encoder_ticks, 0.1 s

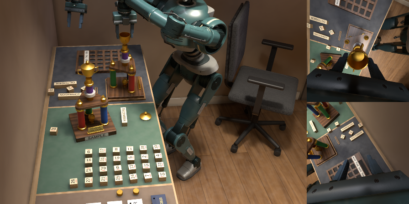R joints 97 81 -78 98 -76 83 -21, 467 -403 276, 36 30 -88, 64 -77 0, 54. L joints 115 4 -83 85 -65 99 -32, 377 -62 333, -1 -1 -100, -90 44 0, 59. Torso joints 332. Base. Camera 1368 1315 1202, -53 -60 -60, -77 63 4
3153,2969,1166,3160,1188,2993,1805,54,3357,2093,1099,3010,1307,3179,1683,59,332,0,0,2048

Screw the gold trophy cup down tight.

3153,2969,1166,3160,1188,2993,1805,54,3357,2094,1099,3012,1306,3178,1685,72,332,0,0,2048
